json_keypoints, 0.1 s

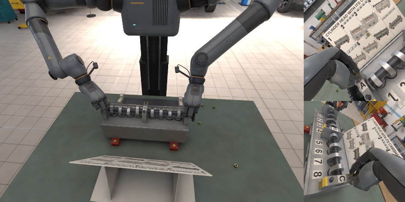R 447 -197 194, 1 0 -100, 62 79 1, 5, tips 17 36 123, 24 57 124, 6 56 123, -14 42 56. L 447 193 194, 0 1 -100, -99 14 0, 5, tips 16 -36 123, 24 -58 125, 6 -57 125, -14 -43 56. Base. Camera 912 87 704, -72 -8 -69, -9 100 -2
{"right": {"points": [445.3, -197.2, 314.4, 439.2, -206.4, 194.3, 454.4, -186.9, 194.5], "thumb": [17.5, 35.7, 122.9], "index": [24.4, 57.4, 124.1], "middle": [5.6, 56.3, 123.0], "ring": [-13.5, 42.4, 56.5]}, "left": {"points": [447.1, 191.8, 314.1, 434.3, 194.4, 194.2, 459.0, 190.9, 194.1], "thumb": [16.4, -35.8, 123.4], "index": [24.4, -57.6, 124.8], "middle": [5.6, -56.9, 124.7], "ring": [-13.6, -43.0, 56.1]}, "base": [0.0, 0.0, 0.000]}

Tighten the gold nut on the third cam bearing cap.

{"right": {"points": [446.9, -197.7, 315.1, 440.5, -207.4, 194.9, 456.0, -186.6, 195.2], "thumb": [17.4, 34.7, 122.9], "index": [24.5, 58.5, 124.1], "middle": [5.6, 57.3, 123.0], "ring": [-13.3, 42.1, 56.7]}, "left": {"points": [447.2, 191.8, 314.8, 434.0, 194.3, 194.9, 459.4, 191.1, 194.8], "thumb": [17.5, -35.4, 123.4], "index": [24.5, -59.1, 124.7], "middle": [5.6, -57.8, 124.6], "ring": [-13.4, -42.6, 56.4]}}
